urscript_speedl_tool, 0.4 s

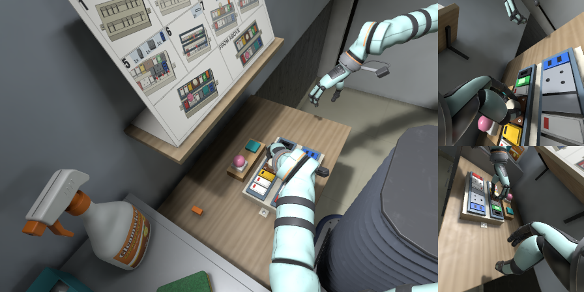R 261 549 565, 0 100 0, -98 0 -19, 43, tips 13 11 104, 18 68 105, 4 67 105. L 86 609 388, -9 98 15, 17 16 -97, 15, tips 11 -26 103, 18 -51 104, 0 -56 106. Base. Camera 671, -11 79 61, 99 14 0

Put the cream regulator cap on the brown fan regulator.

speedl(in_tool([-0.001, 0.001, 0.001, 0.00, 0.00, 0.00]), a=5) # right
rq_move(117) # right
set_thumb([0.000, 0.000, 0.000]) # right
set_index([0.000, 0.000, 0.000]) # right
set_middle([0.000, 0.000, 0.000]) # right
speedl(in_tool([-0.003, -0.004, -0.012, 0.01, 0.00, 0.01]), a=5) # left
rq_move(255) # left
set_thumb([0.000, 0.000, 0.000]) # left
set_index([0.000, 0.000, 0.000]) # left
set_middle([0.000, 0.000, 0.000]) # left
set_base([0.000, 0.000, 0.000])
